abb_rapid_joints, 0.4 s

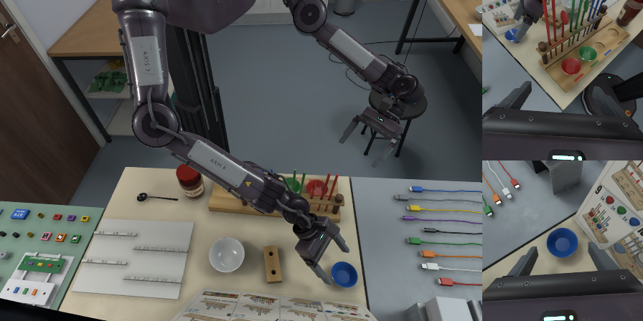R joints 26 36 -55 59 -5 -22 65, 617 -315 61, 67 -3 -74, -4 -100 0, 90. L joints 40 -16 38 32 -46 -88 -79, 542 -8 157, -24 -66 -71, -94 34 0, 110. Torso joints 945. Base. Camera 623 -640 831, -41 49 -77, 82 57 -9
T_ROB_R: MoveAbsJ [25.7,36.2,-54.6,59.5,-5.1,-22.0,65.5], vmax, fine, tool0;
T_ROB_R: g_MoveTo 90.2;
T_ROB_L: MoveAbsJ [40.2,-15.7,38.1,32.2,-46.5,-88.1,-78.6], vmax, fine, tool0;
T_ROB_L: g_MoveTo 110.0;
Set_torso [944.9];
Set_base [0.0,0.0,0.0];

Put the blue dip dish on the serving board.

T_ROB_R: MoveAbsJ [31.9,26.0,-55.9,39.2,-4.8,-13.0,61.9], vmax, fine, tool0;
T_ROB_L: MoveAbsJ [40.1,-15.8,38.2,32.5,-46.7,-88.2,-78.4], vmax, fine, tool0;
